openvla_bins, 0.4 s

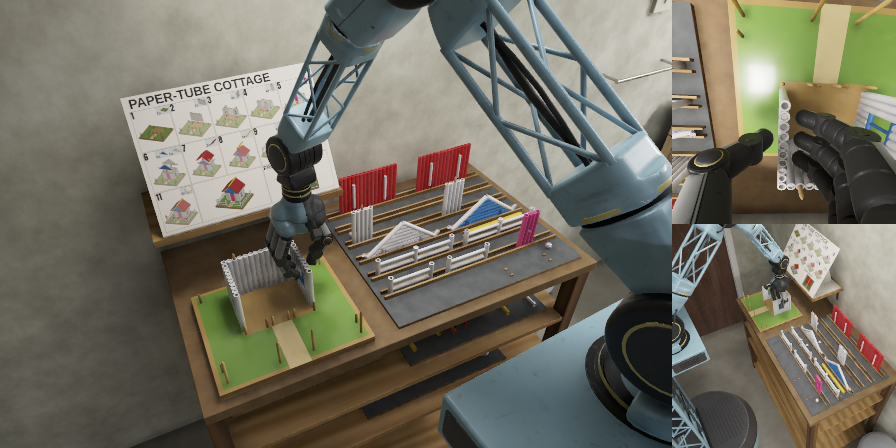R -79 80 1114, 0 79 61, -92 24 -32, 25, tips 0 -26 176, 30 23 178, 0 23 178, -30 23 178. Base. Camera 870, -3 -79 -62

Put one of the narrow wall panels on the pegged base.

131 105 116 128 120 122 42 128 128 128 128 128 128 128 128 128 128 128 128 128 128 128
